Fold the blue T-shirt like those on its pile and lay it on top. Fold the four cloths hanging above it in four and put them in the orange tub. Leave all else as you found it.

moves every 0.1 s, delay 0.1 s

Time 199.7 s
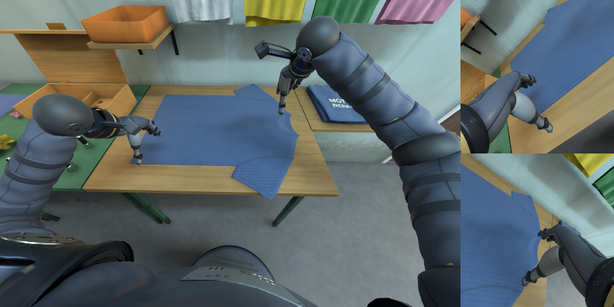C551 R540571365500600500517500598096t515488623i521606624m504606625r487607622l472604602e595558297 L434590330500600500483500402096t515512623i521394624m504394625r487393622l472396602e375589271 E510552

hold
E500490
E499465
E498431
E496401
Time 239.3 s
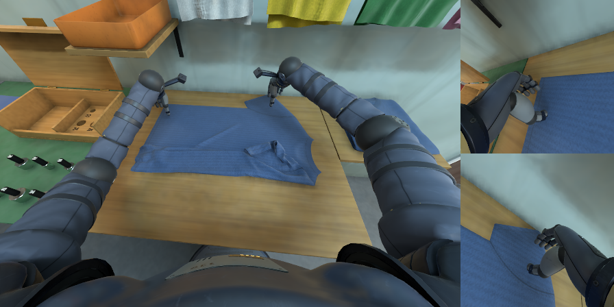C554 R546609410500600504510496599049t515515624i521579625m504579625r487580622l472581609e583567315 L426611396497600505555506416048t515485624i521421625m504421625r487420622l472419610e413587302 E497554

R502509523499500500500 L501506517498492498500
R501505515 L501504511498495499500
R501502507 L501501505
L501500501
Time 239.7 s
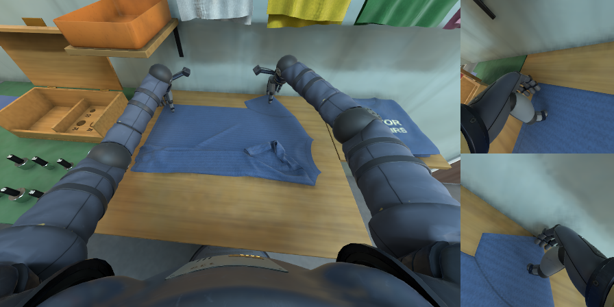C554 R547613418500600502509498600049t515515624i521579625m504579625r487580622l472581609e574566318 L426614402499600502563502422048t515485624i521421625m504421625r487420622l472419610e419583306 E497554

hold
L500500500
hold
R500499499
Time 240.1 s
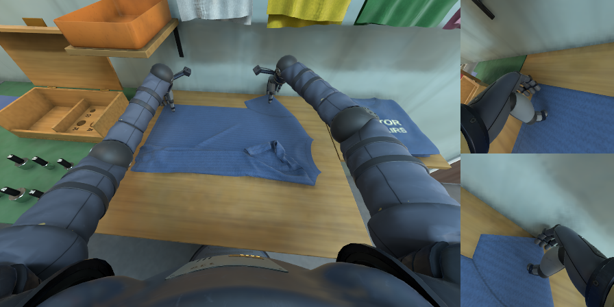C554 R547613419500600502510498600049t515515624i521579625m504579625r487580622l472581609e574566318 L426614403498600501563502423048t515485624i521421625m504421625r487420622l472419610e420583307 E497554

R499495492
R498490482e525497493
R498484469499500500500e534499489
R497480459e537500486
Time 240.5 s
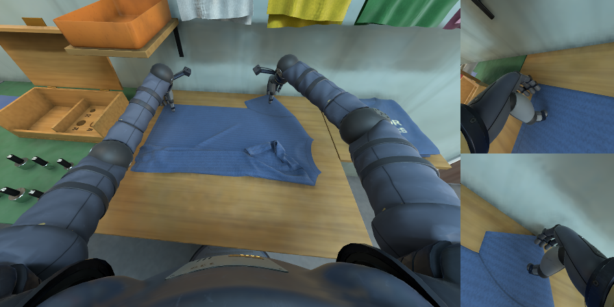C554 R547610413500600502510498599049t515515624i521579625m504579625r487580622l472581609e579565316 L426614403498600501563502423048t515485624i521421625m504421625r487420622l472419610e420583306 E497554

R496482455e535500485
R496486453498500500500e532498484
R495491452497500500500
R495495452497500501500
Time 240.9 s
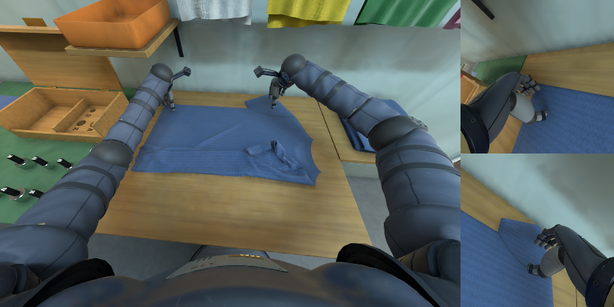C554 R545603394501600501510499599049t515515624i521579625m504579625r487580622l472581609e594565310 L426614403498600501563502423048t515485624i521421625m504421625r487420622l472419610e420583307 E497554

R495498451496500501500
R495499451495500501500
R494499452495500500500
R494499452495500500500e514498489
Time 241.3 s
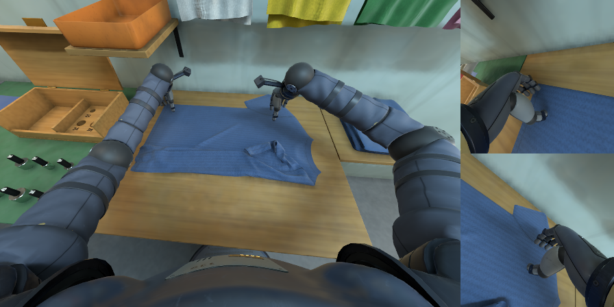C554 R543602373499600497510503599049t515515624i521579625m504579625r487580622l472581609e604566303 L426614403498600501563502423048t515485624i521421625m504421625r487420622l472419610e420583307 E497554

R494499452494500501500e512498490
R494499451494500501500e511500490
R494500451494499500500e510500491
R495500452494499500500e509498492
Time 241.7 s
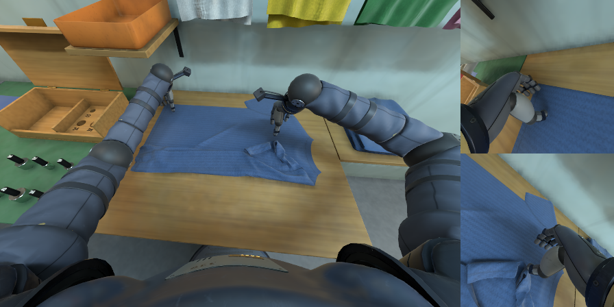C554 R540602349499599489510511599049t515515624i521579625m504579625r487580622l472581609e610566297 L426614403498600501563502423048t515485624i521421625m504421625r487420622l472419610e420583307 E497554

R495504453493500501500
R495507454493500501500
R496510458493500500500
R497511464494500500500
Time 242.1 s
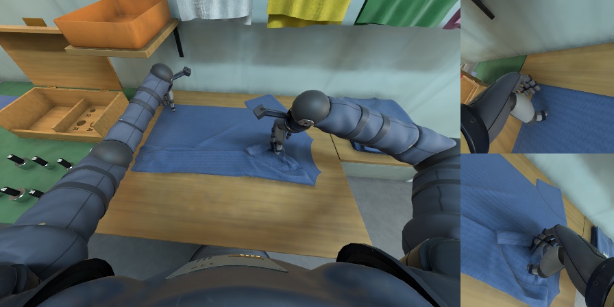C554 R538604330498598480510520597049t515515624i521579625m504579625r487580622l472581609e613568294 L426614403498600501563502423048t515485624i521421625m504421625r487420622l472419610e420583307 E497554

R497509474496500500500
R498507482497500501500
R499504491
R499501497499500500500
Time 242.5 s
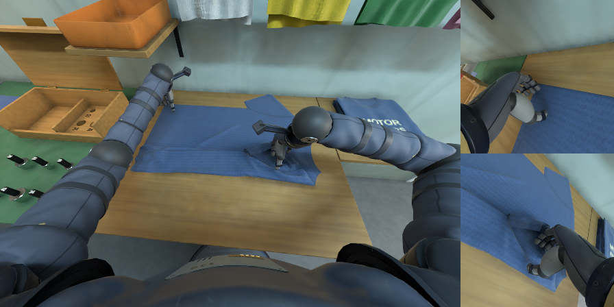C554 R537608321497597476510524597049t515515624i521579625m504579625r487580622l472581609e614569292 L426614403498600501563502423048t515485624i521421625m504421625r487420622l472419610e420583307 E497554

hold
hold
R499504501
R499509502
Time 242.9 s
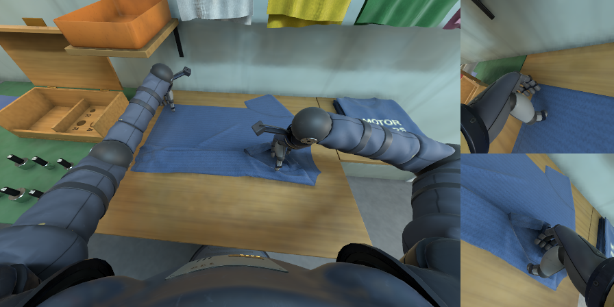C554 R537608321497597476510525596049t515515624i521579625m504579625r487580622l472581609e614570292 L426614403498600501563502423048t515485624i521421625m504421625r487420622l472419610e420583307 E497554

R498513505
R498514509
R499509515
R501503519
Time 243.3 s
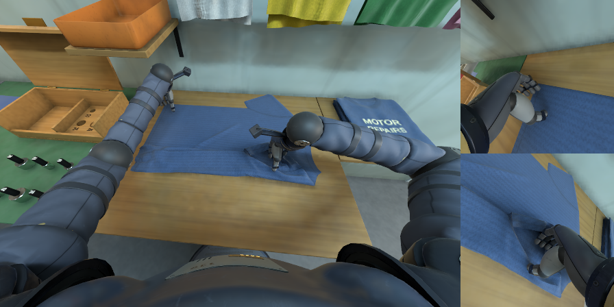C554 R536613324498597475510525596049t515515624i521579625m504579625r487580622l472581609e613572292 L426614403498600501563502423048t515485624i521421625m504421625r487420622l472419610e420583307 E497554

R502500521
R502500521
R502500521
R502500521e497496505
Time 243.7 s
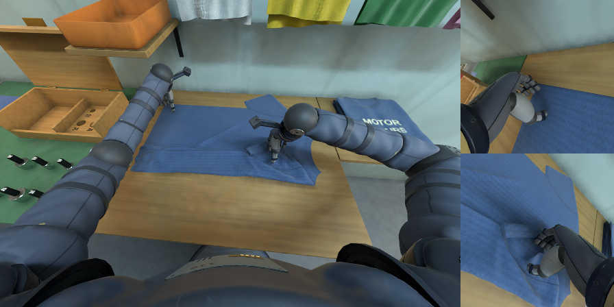C554 R537613333498597475510525596049t515515624i521579625m504579625r487580622l472581609e612572294 L426614403498600501563502423048t515485624i521421625m504421625r487420622l472419610e420583307 E497554

R502500521
R502500521
R502500521
R503500521
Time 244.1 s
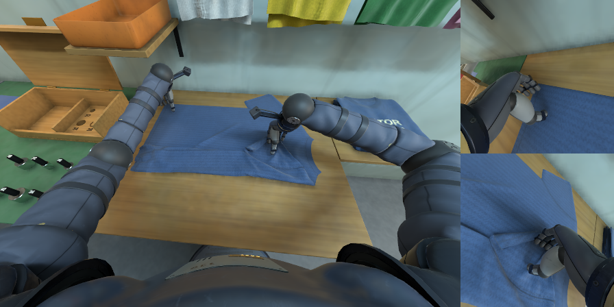C554 R538613342498597475510525596049t515515624i521579625m504579625r487580622l472581609e610571296 L426614403498600501563502423048t515485624i521421625m504421625r487420622l472419610e420583307 E497554

R503500521
R503500521
R503500520
R503500520
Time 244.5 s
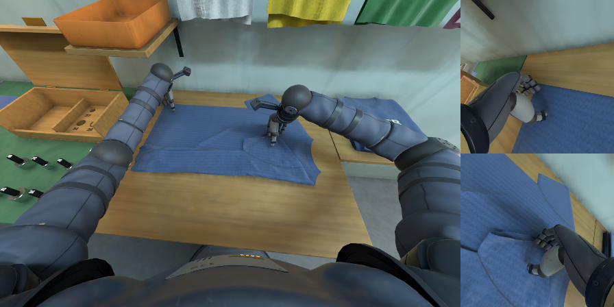C554 R539613351498597475510525596049t515515624i521579625m504579625r487580622l472581609e608571298 L426614403498600502563502423048t515485624i521421625m504421625r487420622l472419610e420583307 E497554

R503500521
R502499521
R502495519
R502491518
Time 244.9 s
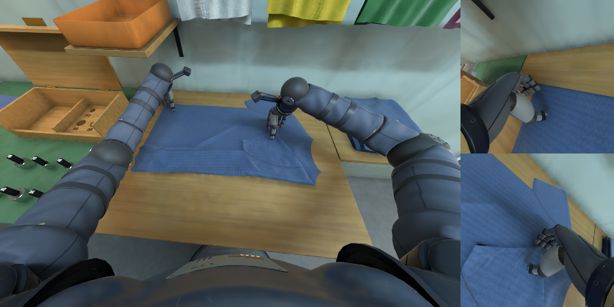C554 R540613360498597475510525596049t515515624i521579625m504579625r487580622l472581609e605570301 L426614403498600501563502423048t515485624i521421625m504421625r487420622l472419610e420583307 E497554

R501490515
R501490512e495492506
R501491509
R501494506
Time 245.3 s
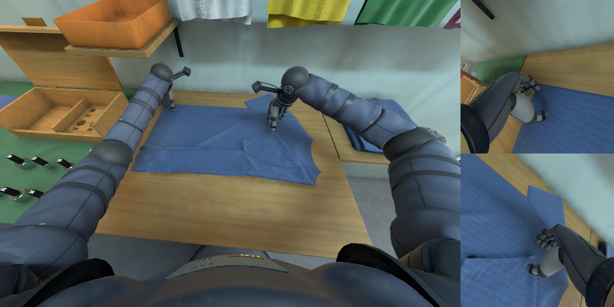C554 R541609367498597475510525596049t515515624i521579625m504579625r487580622l472581609e602568304 L426614403498600501563502423048t515485624i521421625m504421625r487420622l472419610e420583307 E497554

R500497503
hold
hold
hold
R501499507502500500500
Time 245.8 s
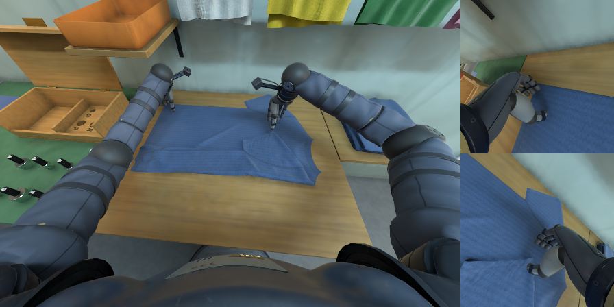C554 R541608368498597475510525596049t515515624i521579625m504579625r487580622l472581609e601567304 L426614403498600501563502423048t515485624i521421625m504421625r487420622l472419610e420583307 E497554

R502499516504500500500
R503499525506500499500 L499500501
R504499532508500499500
R504499535508500499500
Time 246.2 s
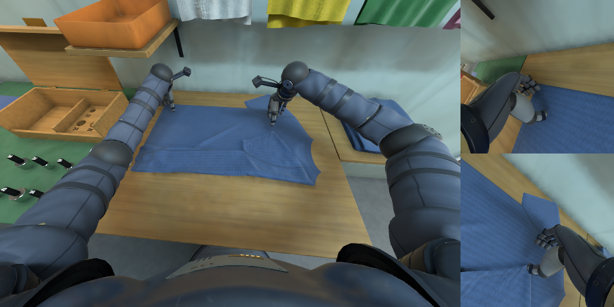C554 R542608376498598482510518598049t515515624i521579625m504579625r487580622l472581609e599567306 L426614403498600501563502423048t515485624i521421625m504421625r487420622l472419610e420582307 E497554

R505499536507500499500 L500500501
R504499536507500500500 L499500501
R504499536507500500500e486496509 L499500501
R503501536506500499500 L499499501
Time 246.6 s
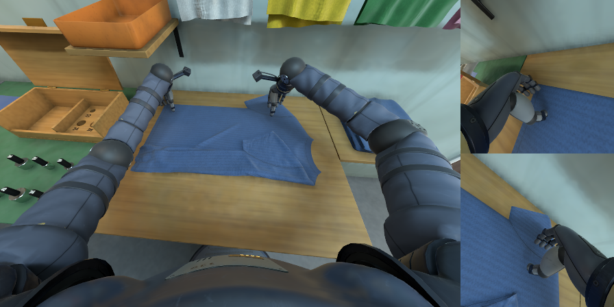C554 R544608390499600491510509599049t515515624i521579625m504579625r487580622l472581609e594567309 L426614403498600501563502423048t515485624i521421625m504421625r487420622l472419610e420582307 E497554

R503502536505500499500 L500499501
R503506535505500500500 L500500501
R504508535505500500500 L500500501
R503510531 L500500501
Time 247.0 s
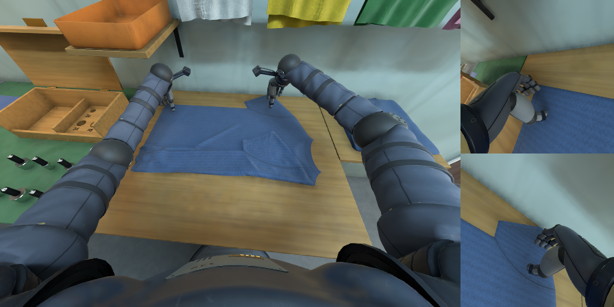C554 R545609406500600498510502600049t515515624i521579625m504579625r487580622l472581609e585566314 L426614404498600501563502423048t515485624i521421625m504421625r487420622l472419610e421582307 E497554

R502510527503500500500 L500500501
R501508520
R501506513
R501503507
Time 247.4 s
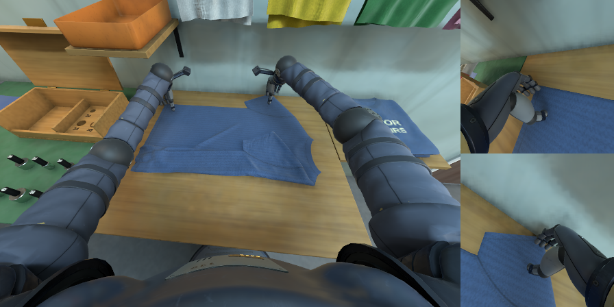C554 R546613418500600501509499600049t515515624i521579625m504579625r487580622l472581609e574566318 L426614404498600502563502423048t515485624i521421625m504421625r487420622l472419610e421582307 E497554

hold
hold
hold
R500501500 L500501500
R500503500 L500503500
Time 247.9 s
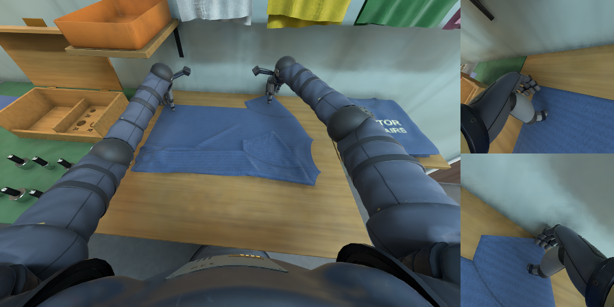C554 R547614420500600502510498600049t515515624i521579625m504579625r487580622l472581609e572565318 L426614404498600501563502423048t515485624i521421625m504421625r487420622l472419610e421582307 E497554

R500505499 L500506500
R500507499 L500507500
R500507500 L500506500
R499506500 L500505500
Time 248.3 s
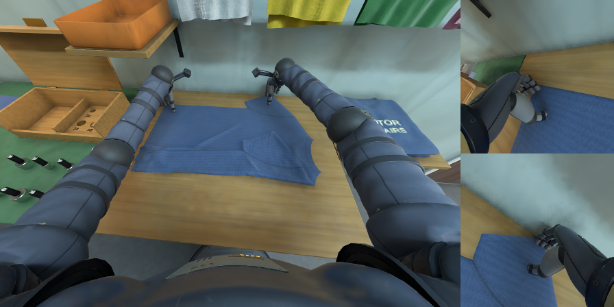C554 R547617419500600502510498600049t515515624i521579625m504579625r487580622l472581609e571567318 L426617404498600501563502423048t515485624i521421625m504421625r487420622l472419610e421583307 E497554

R500504500 L500504500
R500503500t501499500 L500504500t501501500
hold
L499504500
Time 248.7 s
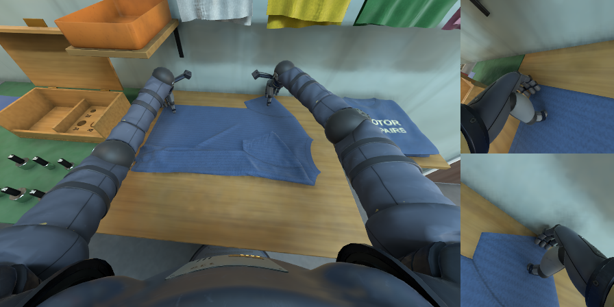C554 R547618420500600502510498600049t515515624i521579625m504579625r487580622l472581609e571567319 L426618405498600502563502422049t514485624i521421625m504421625r487420622l472419610e421583307 E497554

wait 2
R500503499t501503500i500498500m500499500r500494500l500495500 L500504499t501497500i500502500r500506500l500506500
R499503498t501512499i500494500m500497500 L501504498t501488499i500506500m500503500
R500503498t502524496i499488499m500493499 L501504498t502477496i499512498m500506499
R500503498t504536489i499481496m500489497r500497500l501497500 L501504499t504465490i499518496m501510498r500503500l500502500
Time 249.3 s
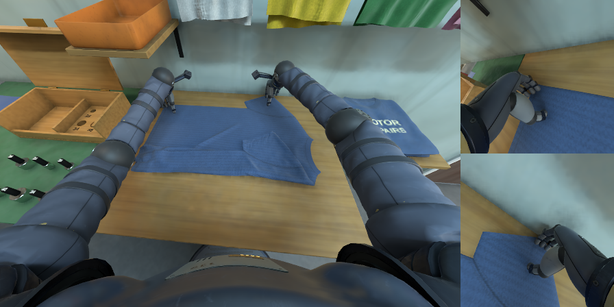C554 R546618419500600502509498600045t515518624i521577625m504579625r487575622l472577609e571567318 L426618404499600502563502422045t515483624i521423625m504422625r487425622l472423610e421583307 E497554

R500503498t503532488i499482495m500488497r500495500l501495500 L501503499t503469489i499518496m501511498r500505500l501504500
R500502498t501514495i500489498m500491499r500493500l500492500 L501502498t502484495i500511498m500509499r500507500l501507500
R500500498t499497503i500497501m500496501r500492500l500492500 L501501497t499501502i500504500m500506500r500508500l500508500
R500500497t499493504i500498500r500494500l500494500 L502501497t499507505i500501501m500503501r500507500l500507500
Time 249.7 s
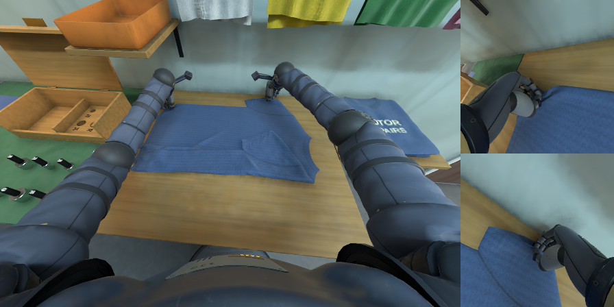C554 R546618418500600502510498600000t517548616i520562623m504566622r487570622l473572609e573568317 L427618403498600502563502422000t518450615i520441622m504434623r487430622l473428610e421584306 E497554

R500501497t499490504i500501500m500501501r500498500l500498500 Lt499510505i500499501m500500501r500503500l500502500
R500501498t499487504i501504501m500501501r500501500l500501500 L502501498t498515506i501495502m500498502r500499500l500499500
R500501498t499485505i501506503m500502502r500503500l500503500 Lt498517505i501493502m500497502r500497500l500497500
R500501498t499490503i501503502m500500501r500501500l500501500 L501502498t499511503i501495502m500500502r500499500l500499500
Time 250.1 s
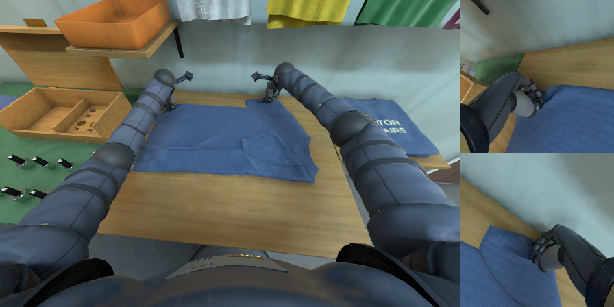C554 R546618417500600502509498600013t516536622i521563624m504565624r487565622l472567609e575568317 L427618402498600502563503423010t516462622i521439624m504435624r487435622l472433610e420585306 E497554

R500502498t500500501m500500501r500496500l500497500 L502503498t499509502
R500503498t500510498i500496499m500497500r500495500l500495500 L502503498t500504502i500500501m500502501r500503500l500503500
R500503497t501518494i499492497m500496498 L502504498t500496500i500502500m500501500r500506500l500506500
R500503497t502524491i499488496m501493498r500498500l500497500 L502504498t501487496i499507498m500503499
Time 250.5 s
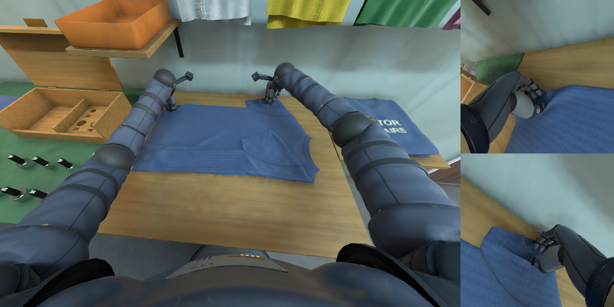C554 R546618416500600502510498600015t516535623i521564625m504565625r487563622l472565609e576569317 L428618402498600502563503423016t515467624i521436625m504436625r487435622l472433610e420585306 E497554

R499502498t503522489i499487495m501493497r500498500 L502504498t502478492i499512496m500506498r500505500l500505500
R499501498t503520489i500487495m500493498 Lt503477490i499513496m500507498
Rt504522487i500484494m500494498r500498500l500498500 L501503498t503478489i500513495m500506498e496500499
R500501498t504523486i499483493m500494498e504498499 L502502497t504474485i500516493m500506497r500502500l500502500
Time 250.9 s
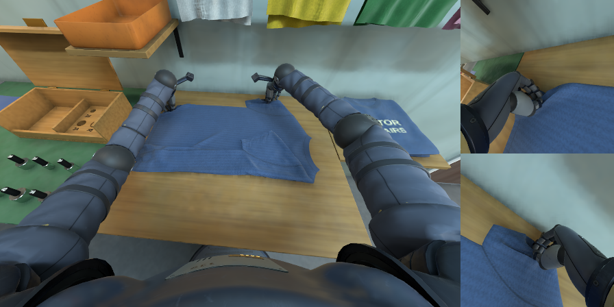C554 R546618415500600502510498600000t516548619i521560623m504558622r487560622l472563609e577569316 L429618401498600502563503423000t516455621i520442624m504442624r487441622l472439610e420586305 E497554

R500501498t504524486i498481493m500494498r500498500l500498500 Lt504474484i499519492m500506497
R500502498r500498500l500498500 L501503499t504476486i498519492r500502500l500502500
Rt505521487m501493498r500498500l500498500 L501503499t503478488i498518493m500504499r500502500
Rt505520489r500498500l501497500 Lt504480489l500502500
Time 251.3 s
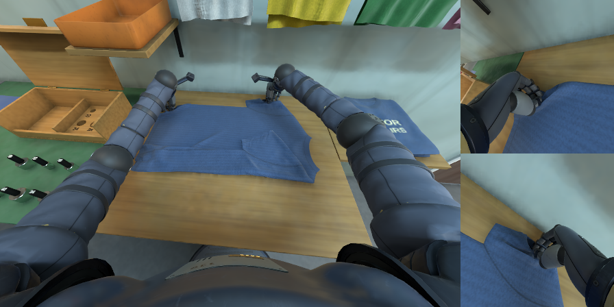C554 R546618414500600502510498600000t515552618i519560624m503557623r488558622l472560609e579569316 L429618400498600502563503423000t515452620i520440625m504445622r487444622l472442610e419586305 E497554

Rt504517490i501483493m501494498r500498500 Lt504482491i500517494r500502500
Rt505522486i501479491m500492497 Lt505474484i500522491m501506497
Rt505524485i500478491l500499500 Lt506472482i500523490m501507497
Rr500499500 Lt505471482i498524490l501501500
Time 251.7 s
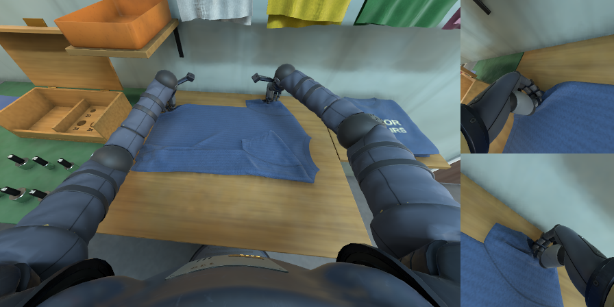C554 R546618414500600502510498600000t516553618i523558624m504557624r488556622l473557609e579569316 L429618400498600502563503423000t516448619i522442624m504447622r487446622l472443610e419586305 E497554

Rt505523485m501490496r500499500 Lt505479486r500501500
Ri497481491m502489495r500498500l500499500 Lt506478486m500505498
Rt505523485i497480491 Lm500506498r500501500l500501500
Rm501488495l500499500 Lt505479486r500501500l500502500
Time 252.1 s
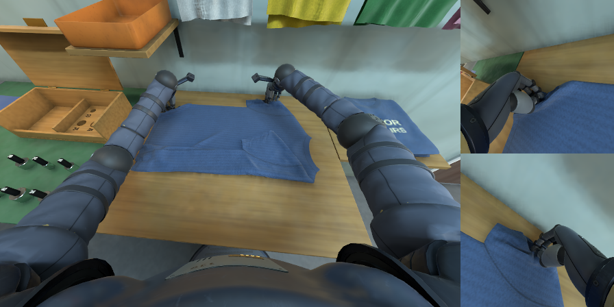C554 R546618414500600502510498600000t515554618i523556624m504559624r488555622l472557609e579569316 L429618400498600502563503423000t515444617i524446624m504447622r487446622l473444610e419586305 E497554

Ri495486493l500499500 Lm501507497r500502500
Rt505523485r500499500 Lt500515509i498498503m501500503r500506500l500506500
Rm501487495l500499500
Rt503510493i496495498r500499500l500499500 Lt500514508i498500502m500501503
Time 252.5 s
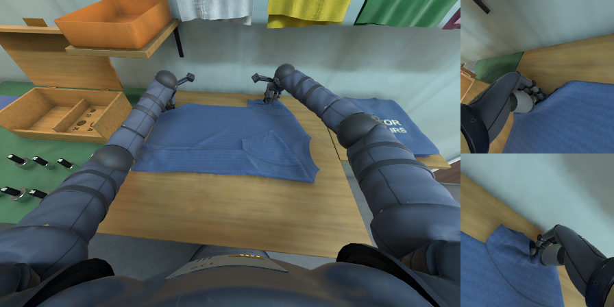C554 R546618414500600502510498600000t516565612i524544620m504552622r488553622l472555609e579569316 L429618400498600502563502423000t515442617i523449623m504448623r487449622l472447610e419586305 E497554

Rt503507496r500499500l500499500 Lt501510506i498504500m500503501l500502499
Ri497494497l500499500 Lt501509505i498506499m500504501
Rt505507495i498491495m501496499r500499500l500499500 Lt501506502i498505498m501502499
Rt505508495i499490495r500499500l500499500 Lt503488494i497518493m501508496
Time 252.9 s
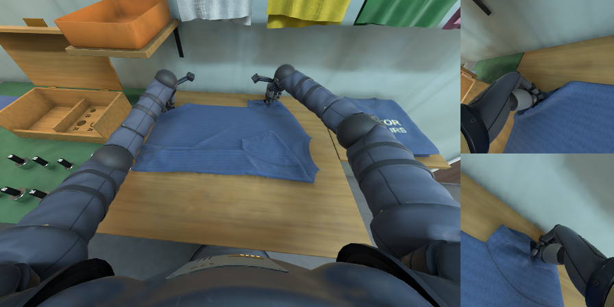C554 R546618414500600502510498600000t514569611i521545621m504550621r488552622l472554609e579569316 L429617400498600502563503422000t514445622i523446627m503450626r487452622l472452609e419586305 E497554

Rm501495498 L500501501500500500500t506473484i496526488m502512494
Lt507467478i495529485m502514493
Ri499490495r500499500l500499500
Ri500490495 L500500500
